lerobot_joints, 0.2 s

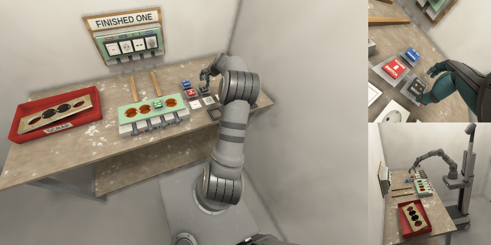R joints 30 37 4 80 26 32 -45, 591 -204 91, 0 0 -100, 100 -1 0, 55, tips 12 5 104, 20 73 105, 5 74 105. Torso joints 531. Base. Camera 7 133 642, 54 -19 -82, -34 -94 0
{"j1.pos": 29.9, "j2.pos": 37.3, "j3.pos": 4.3, "j4.pos": 79.9, "j5.pos": 25.5, "j6.pos": 31.8, "j7.pos": -44.6, "grip.pos": 69, "thumb_x.pos": 12.3, "thumb_y.pos": 5.4, "thumb_z.pos": 104.3, "index_x.pos": 20.0, "index_y.pos": 73.2, "index_z.pos": 105.3, "middle_x.pos": 5.2, "middle_y.pos": 73.5, "middle_z.pos": 104.9, "t1.pos": 531.3, "forward.pos": 0.0, "left.pos": 0.0, "turn_left.pos": 0.0}

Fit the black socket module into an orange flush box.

{"j1.pos": 31.5, "j2.pos": 40.5, "j3.pos": 5.6, "j4.pos": 79.4, "j5.pos": 26.6, "j6.pos": 29.1, "j7.pos": -47.3, "grip.pos": 68, "thumb_x.pos": 12.4, "thumb_y.pos": 5.0, "thumb_z.pos": 104.3, "index_x.pos": 20.0, "index_y.pos": 73.0, "index_z.pos": 105.3, "middle_x.pos": 5.2, "middle_y.pos": 73.3, "middle_z.pos": 104.9, "t1.pos": 531.4, "forward.pos": 0.0, "left.pos": 0.0, "turn_left.pos": 0.0}
